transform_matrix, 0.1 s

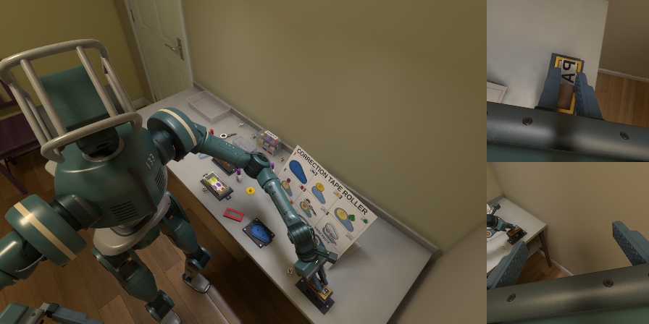R 398 -308 553, 83 38 -40, 49 -85 21, 110. L 652 191 107, 58 -14 -80, -24 -97 0, 19. Base. Camera 617 -203 1020, -39 56 -73, 82 57 0
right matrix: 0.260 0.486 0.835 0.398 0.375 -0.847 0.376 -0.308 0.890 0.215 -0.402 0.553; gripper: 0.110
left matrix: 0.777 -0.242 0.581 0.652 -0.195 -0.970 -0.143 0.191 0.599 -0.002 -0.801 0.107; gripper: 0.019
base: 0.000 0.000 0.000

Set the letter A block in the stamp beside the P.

left matrix: 0.777 -0.242 0.582 0.653 -0.195 -0.970 -0.143 0.191 0.599 -0.002 -0.801 0.099; gripper: 0.012
